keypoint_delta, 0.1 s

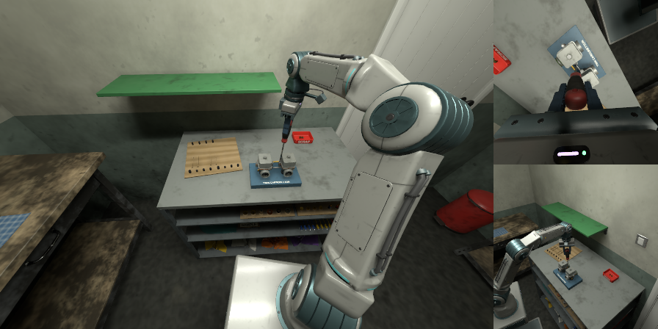R 162 373 560, -1 100 1, -47 0 -88, 31. Camera 671, 0 72 69, 100 0 0

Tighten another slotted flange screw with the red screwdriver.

R500499502476500496524500501
